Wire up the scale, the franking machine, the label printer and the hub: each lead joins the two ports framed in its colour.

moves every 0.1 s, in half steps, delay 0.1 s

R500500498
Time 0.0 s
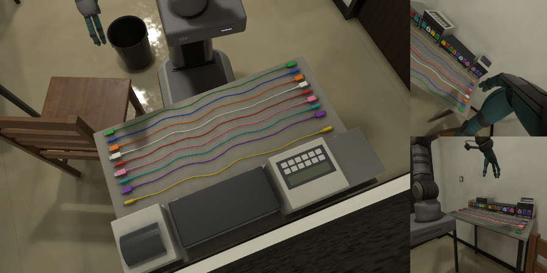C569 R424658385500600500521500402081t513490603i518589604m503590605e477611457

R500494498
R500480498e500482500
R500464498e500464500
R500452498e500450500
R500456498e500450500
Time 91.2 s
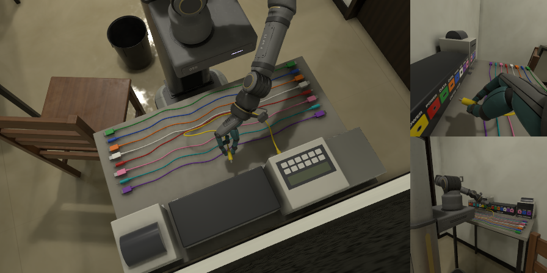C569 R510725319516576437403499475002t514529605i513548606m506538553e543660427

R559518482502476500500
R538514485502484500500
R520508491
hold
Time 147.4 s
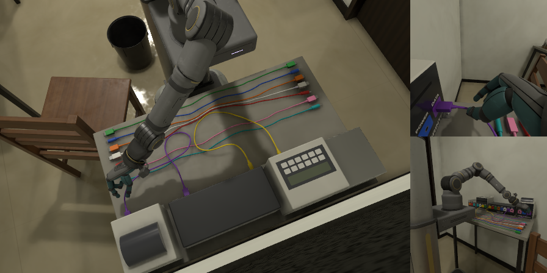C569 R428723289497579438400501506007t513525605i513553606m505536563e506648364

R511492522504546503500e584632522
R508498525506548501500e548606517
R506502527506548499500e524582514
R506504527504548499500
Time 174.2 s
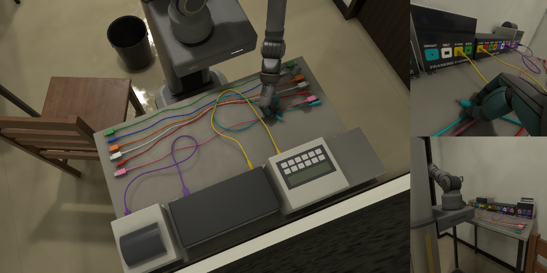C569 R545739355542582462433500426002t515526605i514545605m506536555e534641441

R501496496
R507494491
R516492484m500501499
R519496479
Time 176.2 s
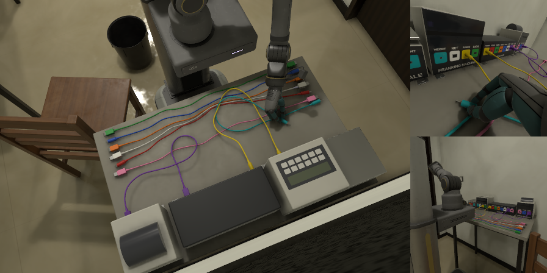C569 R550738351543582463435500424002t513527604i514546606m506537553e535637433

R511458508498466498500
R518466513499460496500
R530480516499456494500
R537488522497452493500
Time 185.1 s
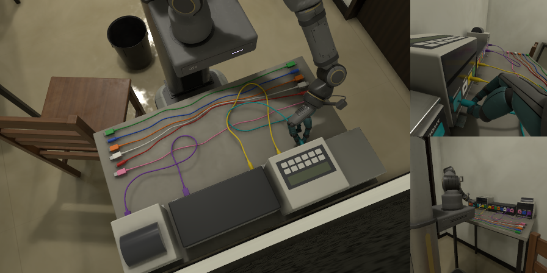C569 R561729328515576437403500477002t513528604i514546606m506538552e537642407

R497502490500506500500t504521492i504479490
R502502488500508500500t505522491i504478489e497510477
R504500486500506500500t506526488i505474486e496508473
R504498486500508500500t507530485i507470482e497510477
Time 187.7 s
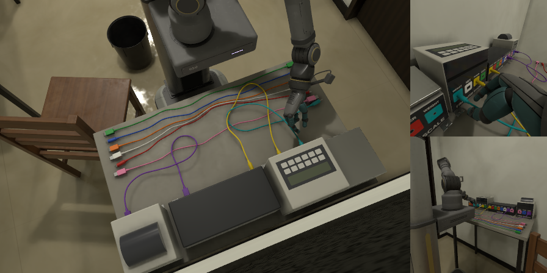C569 R561721338544574450425500433007t512525604i513554606m506536558e530628421

R507502523500458500500
R505502521500458500500m500500502
R503502521502458500500m500500502
R503504521502456500500m500500502
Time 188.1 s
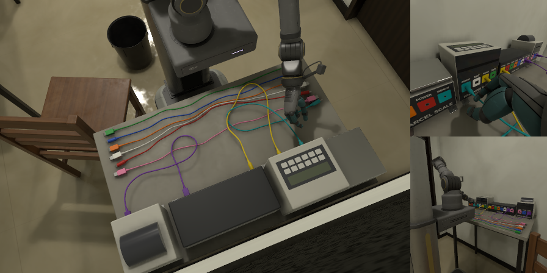C569 R563722342555574461443499418007t512525604i513553606m505536559e530629428

R507504523502456498500m500500502
R511502524500454498500
R513502524500454498500m500501501
R511504522500454500500
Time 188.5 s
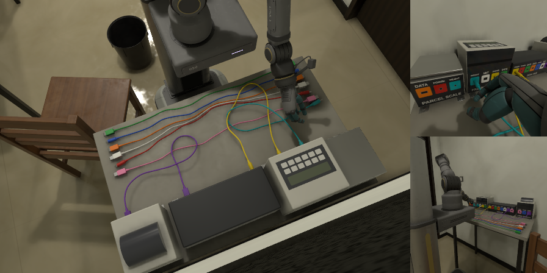C569 R564723347563575479469500405006t512525604i513553606m505536562e525622418

R511506522500456500500
R511510522500456500500
R511512522500456498500e496502461
R509516520502454498500e502508460
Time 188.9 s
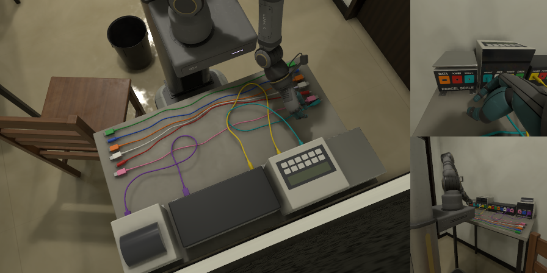C569 R566724351566575494492499400007t512525604i513553606m505537562e522620412

R509520522502456500500e503514462
R509522520502458500500e505516462
R510524518500462500500
R508520513500470500500
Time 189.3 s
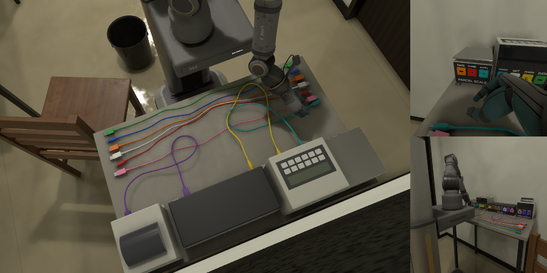C569 R568727356566574512519500402007t512525604i513553606m505537562e523622405

R507516509500478500500
R503508505500486500500
hold
hold
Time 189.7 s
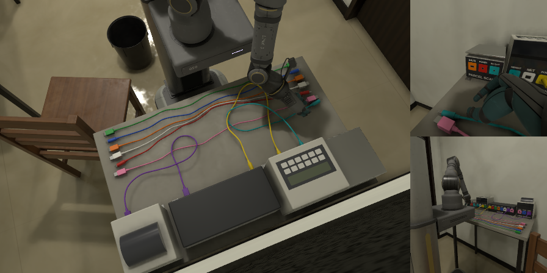C569 R570730358563574523534500406007t512525604i513553606m505537562e524625401

R498500500
hold
R500500500
R506504503502494500500
R513510506502488500500
R521518509502480500500
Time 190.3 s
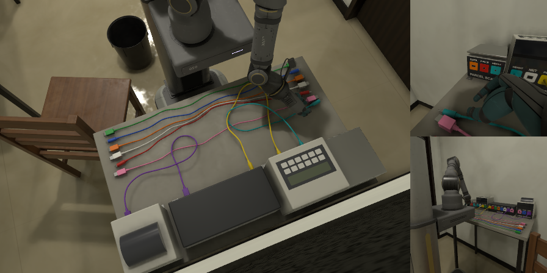C569 R570731359562574524536500407007t512525604i513553606m505537562e525626400

R525524510500478498500
R519532509500482498500
R511536506500488500500
R504530503
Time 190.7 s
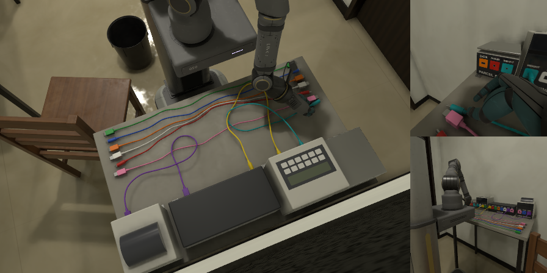C569 R574736361559574532547500412007t512525604i513553606m505537562e528631397

R500520502500498500500t500502500i500499500
R497510504t501503500i501495499
R495504505t500501500i500499500
hold
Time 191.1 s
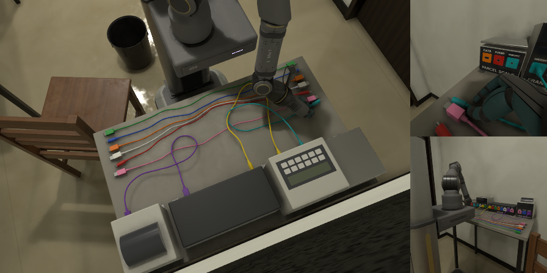C569 R575739361559574533548500412005t513527604i513551605m505537562e529634396

hold
hold
Rt499501500i500497500
Rt500503500i501495500
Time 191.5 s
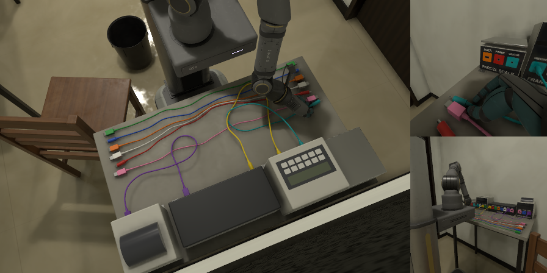C569 R574739362559574533548500412004t513527604i513551605m505537562e529633396

Rt500504500i501494500
Rt500504500i501494500
Rt500504500i501494499
Rt500504500i501494498
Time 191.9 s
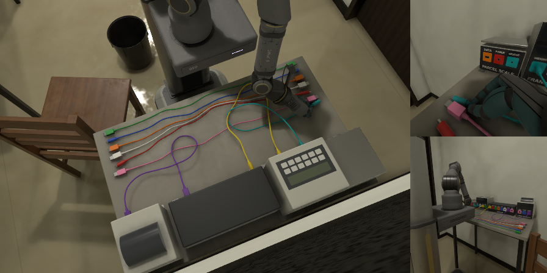C569 R574739362559574533548500412000t513530605i514544606m505537562e529633396

Rt500505500i501494498
Rt499506500
Rt499507500i500496499
Rt499508499
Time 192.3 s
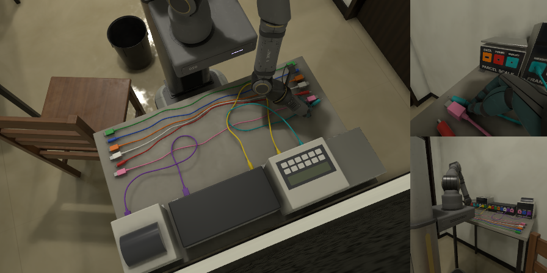C569 R574739362559574533548500412000t513532606i514543606m505537562e529633396

Rt500509498i501495498
Rt500510497i501494498
Rt501514495i502490496m500500498
Rt500517494i502486494m500500497
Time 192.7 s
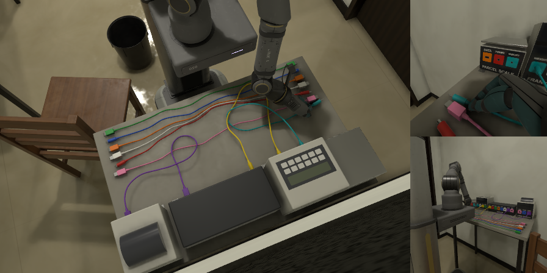C569 R574739362559574533548500412000t514534606i514543606m505537562e529633396

hold
R503500492t499513496i500490496m500500497
R506498487t497510497i497493497
R506498485m500500497
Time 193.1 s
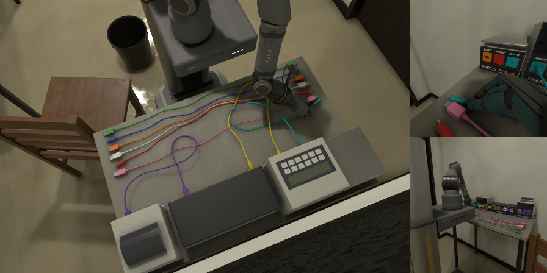C569 R575739361559574533548500412000t515535606i517544606m505537558e529634396

R504500488
Rt500505498i500495498m500499500
R501502496t500497499i499503499m500500504
Rt500491499i499508500m500500505
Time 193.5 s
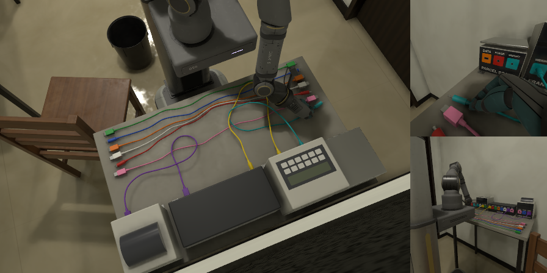C569 R575739360559574533548500412000t513534605i514545605m505536558e529634395

Rt500491499i499509500m500500505
Rt499491499i499508500m500500502
Rt499493499i500504500m500500501
Rt499495499i500502500
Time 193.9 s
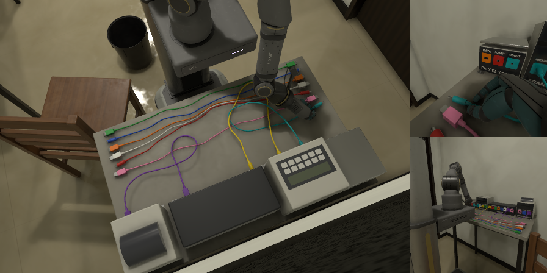C569 R576739359559574533548500412005t513526604i513552605m505537562e529634395

R498498498t499498500
R498488498t500506500i500496499m500500499e499494508
R498478498m500500497
R492468497t500507499i500496499
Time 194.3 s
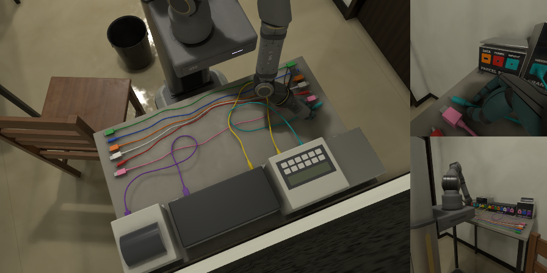C569 R576738359559574533548500412003t513528604i513550604m505537561e528633396

R485464494t500505499i500497499m500500497
R483462492t500496501i500503501m500500502
R483466493m500500502
R488478496i499504501
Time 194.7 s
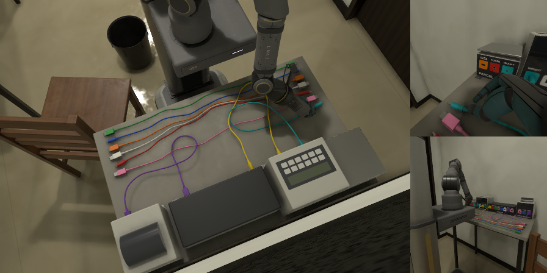C569 R573732358559574532548500412003t513528604i513551605m506537561e525628397

Rm500500502
R498496498
hold
hold
R512506504
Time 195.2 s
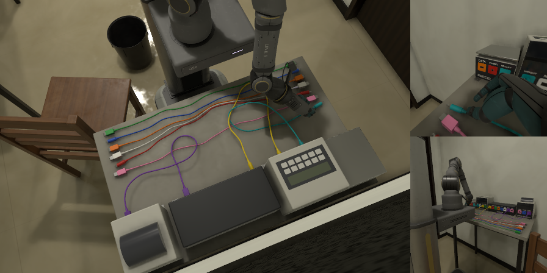C569 R572730358559574533548500412006t513526604i513553605m506537562e524627397

R523514509
R536524517
R540528520500498500500
R530532514e527532508
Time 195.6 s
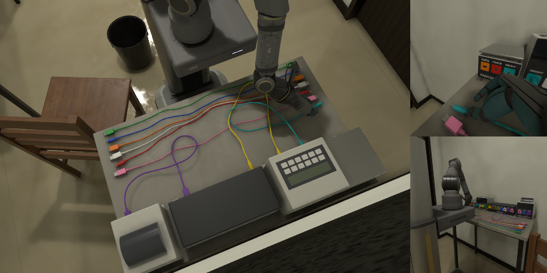C569 R577733360559574533548500412006t513526604i513553605m506537563e527630398

R517532508
R506526503
R502518500
R498510500
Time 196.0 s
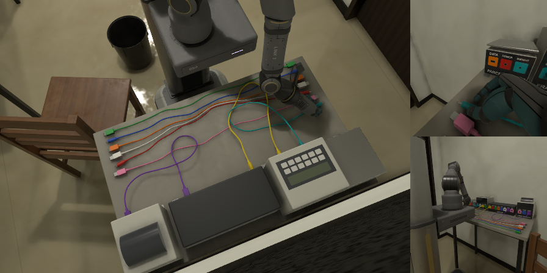C569 R580738362558574533549500413006t513526604i513553605m506537563e530634398

hold
hold
Rt499503500i500498500
Rt499505500i500496500
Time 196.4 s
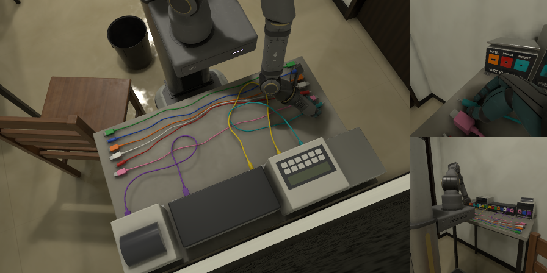C569 R580739362558574533549500413006t513526604i513553605m506537563e530635398

hold
Rt499505500i500496500
Rt499502499i500498499
Rt500506498i501495498m500500498
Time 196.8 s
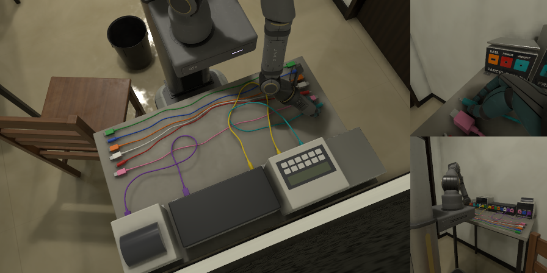C569 R580739362558574533549500413002t514529605i513550605m506537563e530635398

Rt500508497i501493497m500500497
Ri501494498
Rt499504498i500497499m500500497
Rt499503499
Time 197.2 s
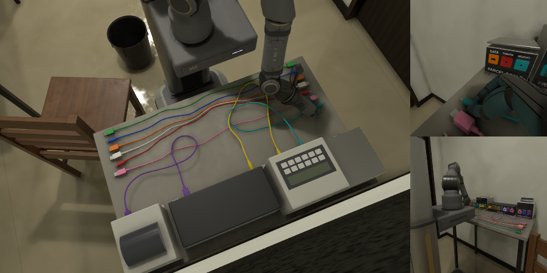C569 R580739362558574533549500413001t514530604i513550605m506537559e530635398

Rm500500497
hold
Ri500497499m500500499
R500494498
R498486498
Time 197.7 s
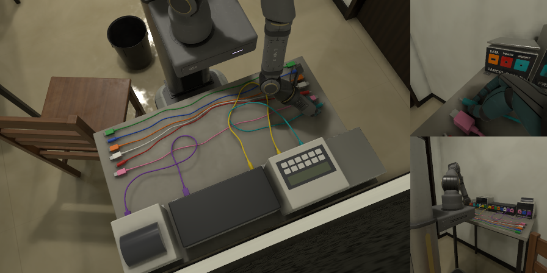C569 R580739362558574533549500413002t513529604i513550605m506537557e530635398

R498474500500502500500
R493466505500504500500
R488472514500512500500
R478484523500520498500
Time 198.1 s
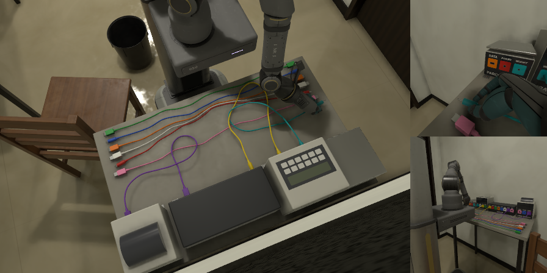C569 R579734363559574531547500412002t513529604i513550605m506537557e528630400

R476496525500524498500
R478500523500522500500
R483500518500516500500
R486500512500512500500
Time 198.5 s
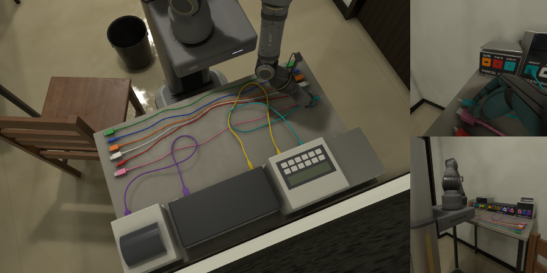C569 R576734367563574523535500406002t513529604i513550605m506537557e528628405

Rt501504499
hold
hold
R498502502
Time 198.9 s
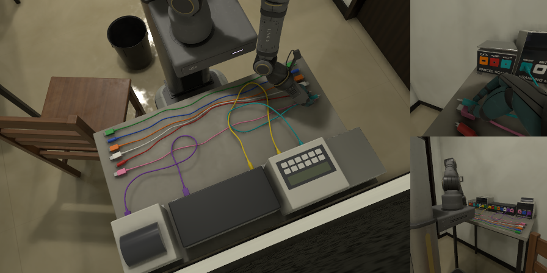C569 R575734368564574521532500405001t513529604i513550605m506537557e528627406

R497504504
R497510506
R498512502
R498512500
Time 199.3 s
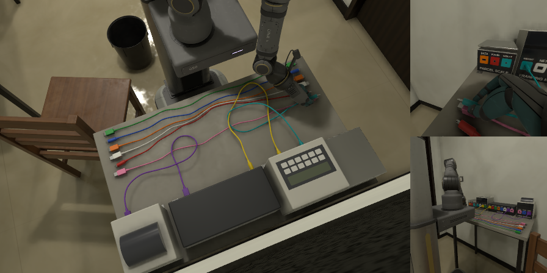C569 R575736368564574521532500405001t513529604i513550605m506537557e529629406

R498510498
R498508500
hold
hold
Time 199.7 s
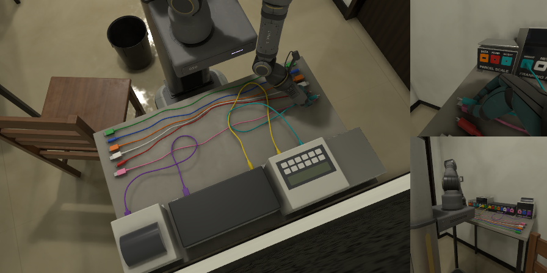C569 R575737368564574521532500405001t514529604i513550605m506537557e529630406

R500506500t500504499
R500508500
Ri500496499m500500499e507508507
Rt498504499
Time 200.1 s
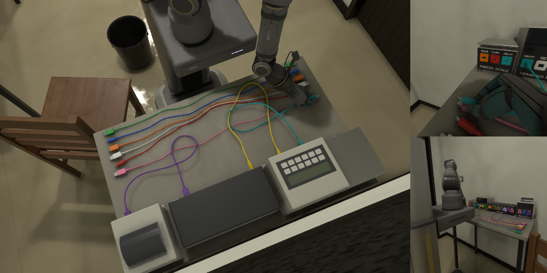C569 R575737368564574521532500405001t516530604i513550605m506537557e530630406

hold
hold
R500492498500504500500t498506498i501493498
R501478496500508500500t499514495i503486495
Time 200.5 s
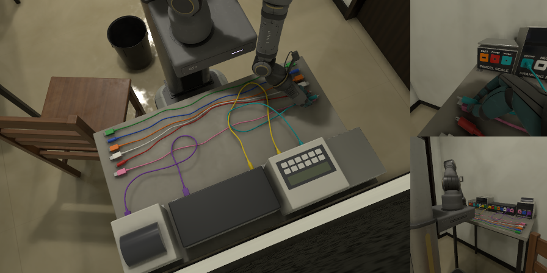C569 R575737368564574521532500405001t516530604i513550605m506537556e530630407

R499458492500516500500t500522491i504478490m500500499
R499444490500524500500t501517494i503483493m500501498
R498436488500534500500t500509497i500490496m500500498
R498438486500540500500i500490496m500501498
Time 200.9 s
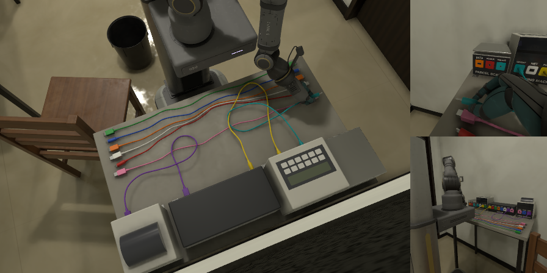C569 R575728366566574512519500402000t513531604i515549605m506537554e525623411

R494450483500544502500t501509497
R495468481500546502500t502513496i502488496
R495484477500546502500t502515494i502485494e510504556
R495496475500548500500t503518493i503483493
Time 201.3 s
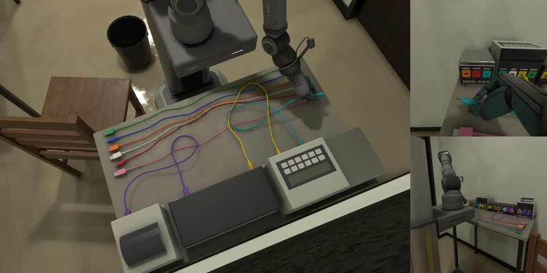C569 R574721363566574494491500400001t513531604i513549605m506538553e522619420

R494500473500548500500t503519492i504480491
R494502475500548502500t503517493i503482492
R494502475500546502500t502510497i500489496m500500499
R495502475500546500500
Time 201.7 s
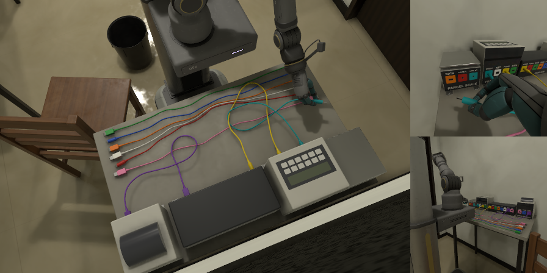C569 R574722358562575478467500406000t514531604i513549605m506538553e525622427

R496502473500546500500t501509497i502490497
R496502473500548500500
R494504473502548500500
R494504475502548500500i501490496
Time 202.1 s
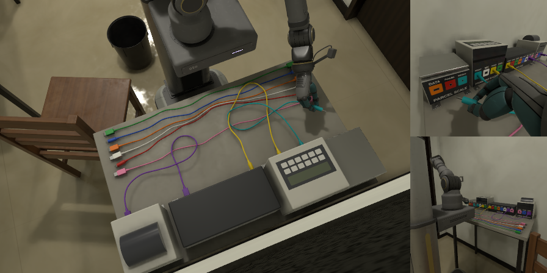C569 R573722353553575459439500421001t514530604i514550605m506538552e529627428

R494504473502546502500
R496504473502546502500
R499508465502546500500
R502514460502546500500
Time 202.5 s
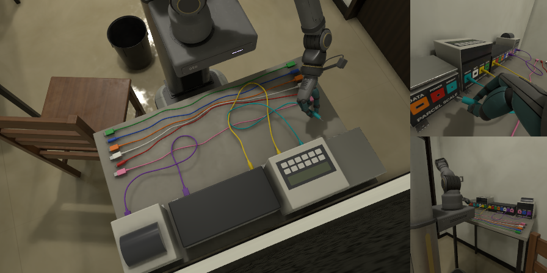C569 R572723348538576447419500441001t514530604i513549605m506538552e532631420

R507520454502540500500
R509522455502532500500
R507520463500524500500
R504514472500516500500
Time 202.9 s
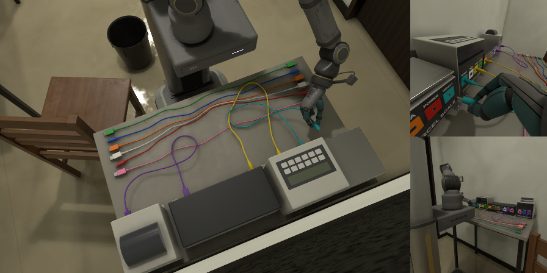C569 R573726341527576441409500459001t514530604i513549605m506538552e536637414

R502508484
hold
hold
hold
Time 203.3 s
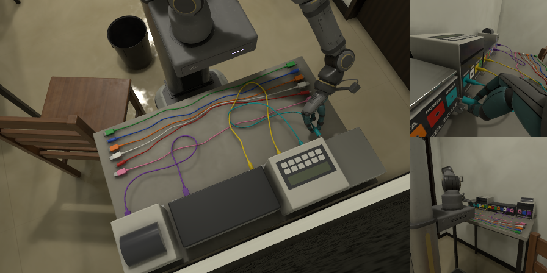C569 R574728338524576440407500463001t514530604i513549605m506538552e538642410

hold
R499502496
R501504490
R502504486500502500500
R502504486
R502504488
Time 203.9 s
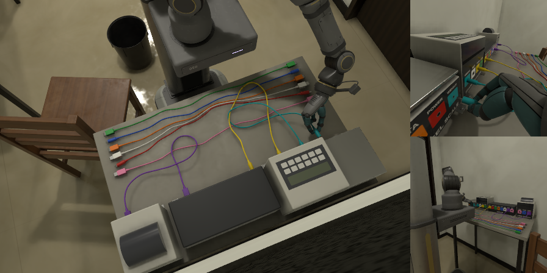C569 R574729336523576440407500464001t514530604i513549605m506538552e538643409

R504502488
R504500488
R503500490
R503498492
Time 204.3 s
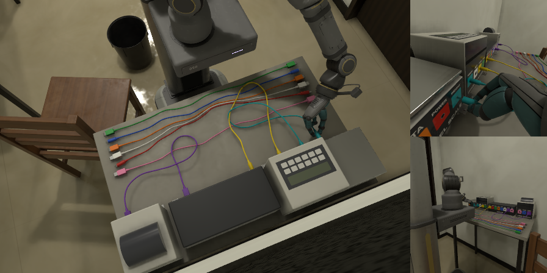C569 R575729334523576440407500464001t514530604i513549605m506538552e538645408

hold
hold
Rt501512495i502487495
R498500498t502515494i503485494
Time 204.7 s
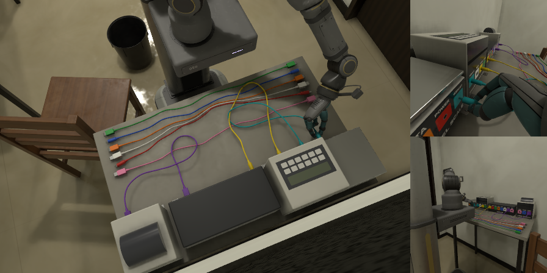C569 R575729334523576440407500464001t514530604i513550605m506538552e538645408

Rt502518493i503482492
Ri503481492
hold
R502498498i499480491
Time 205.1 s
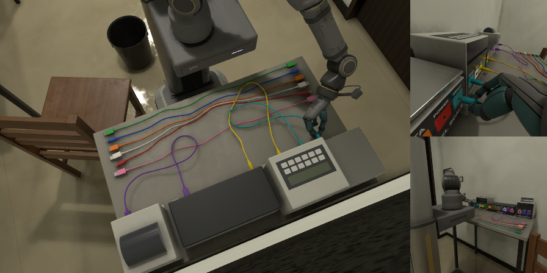C569 R574729334523576439407500464000t514531604i519549605m506538552e538645408

hold
hold
Rt503513495i502487495
Rt503512495i502488495
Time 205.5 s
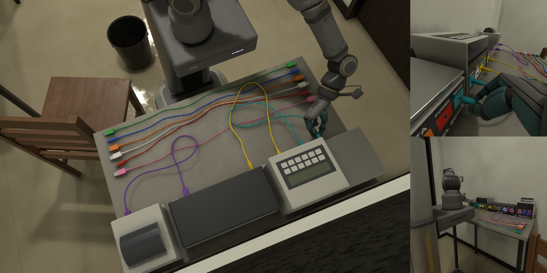C569 R575729334523576439407500464000t513531604i513549605m506538552e538645408

R503500496500502500500t503516493i503483493m500500501
R507502493500504500500t503518493
R507502491500506500500i503482492
R506500487500508498500t503522491i504478490
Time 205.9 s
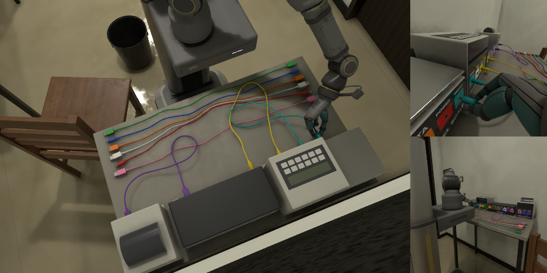C569 R576729334522576439406500465000t514531604i513549605m506538553e539647407

R506500487500508498500t503525488i503474486
R508498485500506498500t503528485i501470482
R508500483500504500500t506531482i505467479
R507500483t507534478i508465476
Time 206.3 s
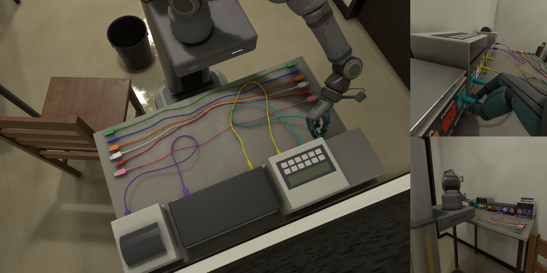C569 R577729333520576438405500470000t513532604i513549605m506538553e539649405

Rt508535477i509464475
Rt508534478
Rt508532480
R501484494t506529480i507469477
